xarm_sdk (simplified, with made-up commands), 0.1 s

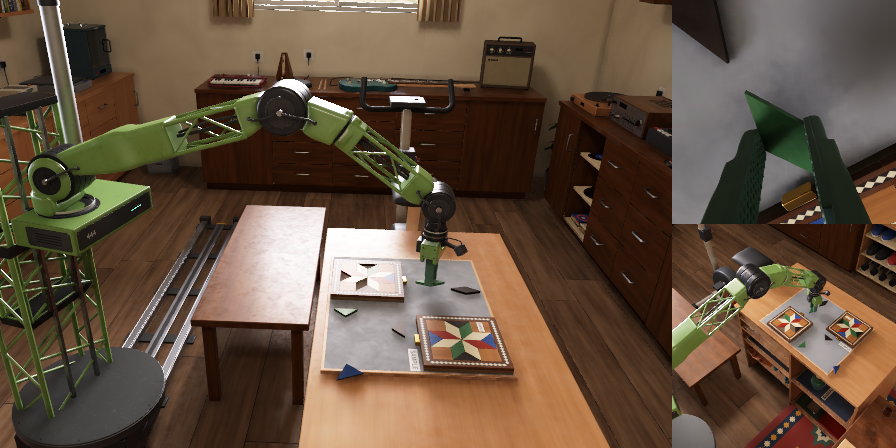R 1104 165 37, 0 0 -100, -10 -99 0, 30. Base. Camera 1243 -1199 831, -27 87 -42, 95 30 2
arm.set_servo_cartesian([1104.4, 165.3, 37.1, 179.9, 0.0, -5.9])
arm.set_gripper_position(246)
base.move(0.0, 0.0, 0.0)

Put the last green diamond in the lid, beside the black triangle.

arm.set_servo_cartesian([1073.7, 156.1, 50.0, 179.9, 0.0, 3.6])
arm.set_gripper_position(207)
base.move(0.0, 0.1, 0.0)
